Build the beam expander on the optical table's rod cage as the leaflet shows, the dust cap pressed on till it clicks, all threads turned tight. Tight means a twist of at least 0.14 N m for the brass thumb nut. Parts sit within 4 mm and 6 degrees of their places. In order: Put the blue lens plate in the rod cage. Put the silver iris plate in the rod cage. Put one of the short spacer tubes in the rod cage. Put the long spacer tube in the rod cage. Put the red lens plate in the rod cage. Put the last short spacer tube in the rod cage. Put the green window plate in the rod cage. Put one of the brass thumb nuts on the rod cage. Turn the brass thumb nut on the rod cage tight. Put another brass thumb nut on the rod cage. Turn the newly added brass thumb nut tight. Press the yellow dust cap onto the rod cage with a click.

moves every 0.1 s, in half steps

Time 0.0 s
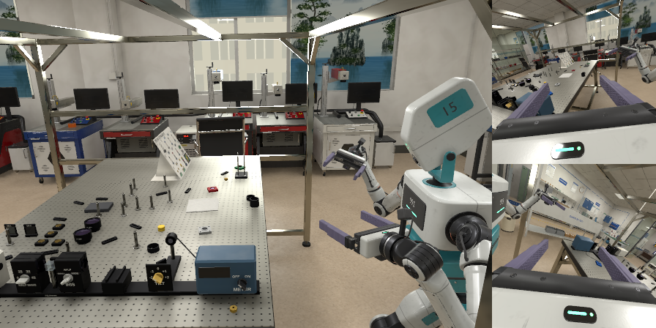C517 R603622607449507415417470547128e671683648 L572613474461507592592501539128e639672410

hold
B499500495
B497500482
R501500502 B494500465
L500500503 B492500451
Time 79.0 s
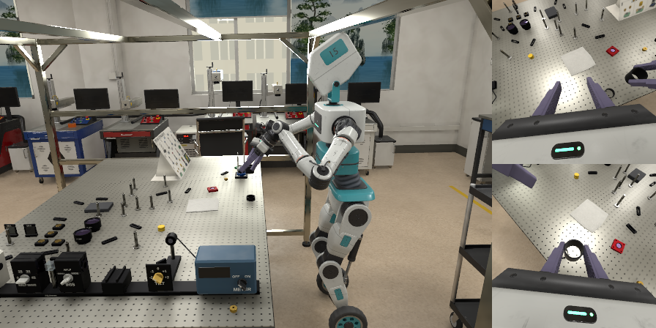C517 R505646701449576459437500578047e560621796 L500632651435574518526500597064e579621586

R486444591502522499500
R484448592500522500500
R485456597500524500500
R484466601502524499500
R483478604500524500500
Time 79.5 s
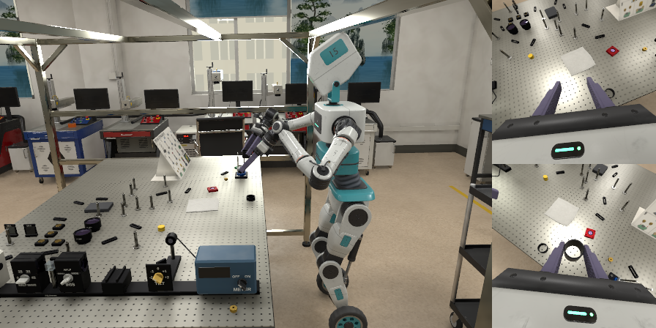C517 R501633727442576471455500589047e565614810 L500632651435574518526500597064e579621586

R483490607500526500500
R485500608500526500500
R486508607502524499500
R486510607502524499500
R483510607501526502500
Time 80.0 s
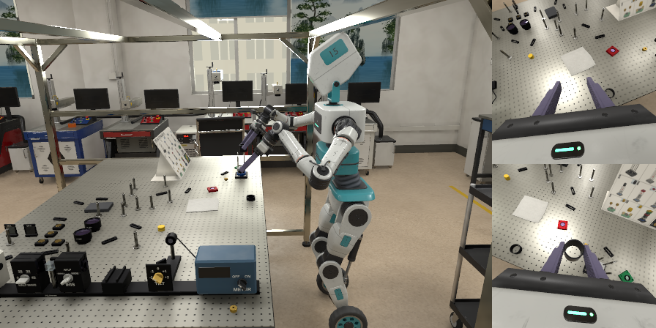C517 R496633757437577485478500597047e578611824 L500632651435574518526500597064e579621586

R485512608501526502500
R486512604500524500500
R487516593500522500500
R491520576500520500500
R494526545
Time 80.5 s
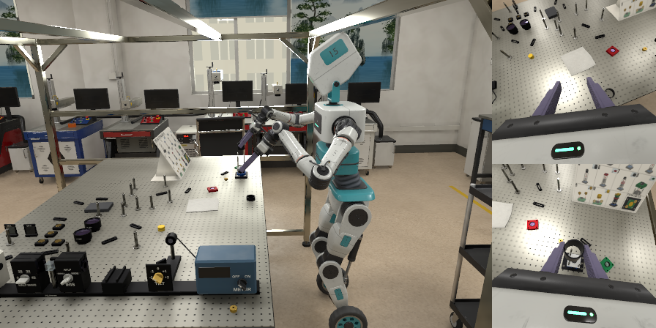C517 R492637784436576499500500600047e590608831 L500632651435574518526500597064e579621586

R499528517
R501520504
hold
hold
hold
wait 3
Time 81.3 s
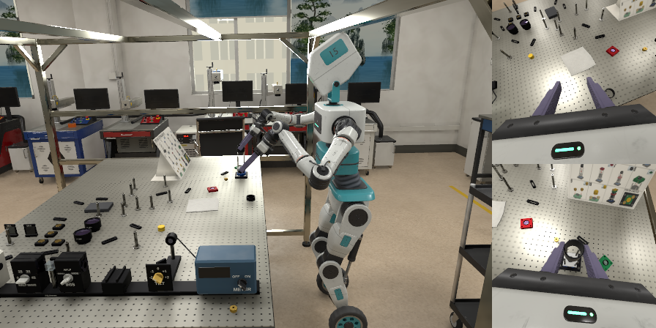C517 R492642786435576500500500600047e592609832 L500632651435574517526500597064e579621586

R497506500
R496512498
R499514498
R500512500
hold
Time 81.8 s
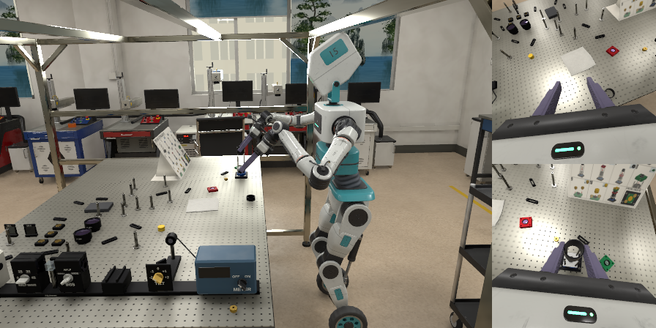C517 R492645786436576500500500600047e592610832 L500632651435574517526500597064e579621586

R500502500
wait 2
R500510500
R500520500
R500524500e504500502
R500524500
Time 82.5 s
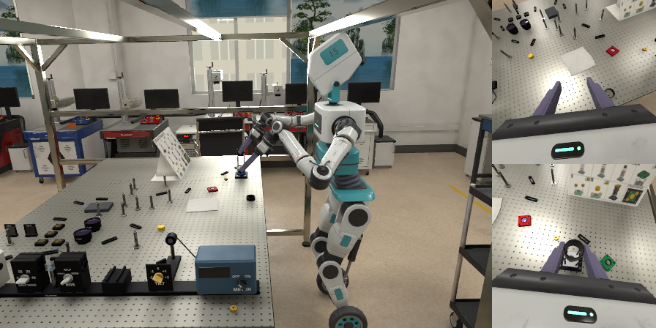C517 R492648786436576500500500600047e593610832 L500632651435574517526500597064e579622586

R500524500
R502522499
R502512499
R500504500
hold
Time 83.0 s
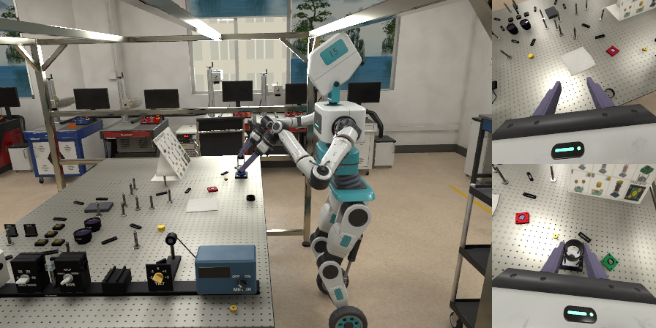C517 R492653786435576500501500600047e593611832 L500632651435574517526500597064e579622586

hold
R500518500
R500538500
R500554500
R500558500
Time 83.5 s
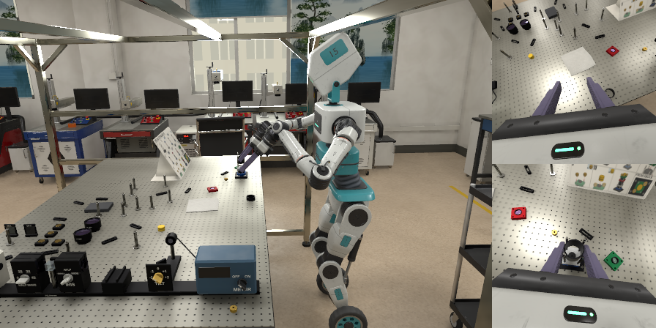C517 R492662786436577500500500600047e594613831 L500632651435574517526500597064e579622586

R500548500
R500534500
R502518499
hold
hold
hold
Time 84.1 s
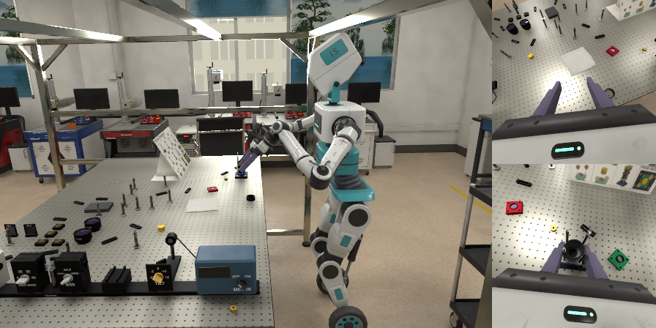C517 R492668786435576500500500600047e595616831 L500632651435574517526500597064e579622586

R500500500500500500518
hold
hold
hold
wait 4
R510484499
